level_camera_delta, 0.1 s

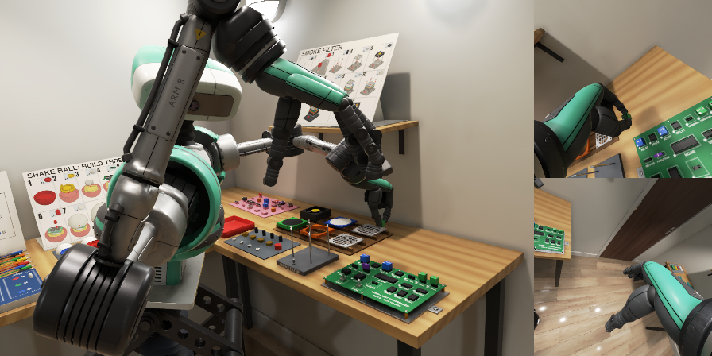R 54 101 471, 0 100 -1, 100 0 6, 96, tips 15 -12 123, 21 106 124, 4 106 125, -13 107 122, -28 104 102. L 263 347 973, 6 100 6, -78 8 -62, 2, tips 16 -34 125, 16 -57 125, 6 -44 67, -10 -41 59, -22 -41 54. Base. Camera 486, -2 21 98, 100 9 0

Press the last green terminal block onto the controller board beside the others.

R500500500500500500500 L522527448499500499498t501494498i501506498m500500500r500501501l500500500
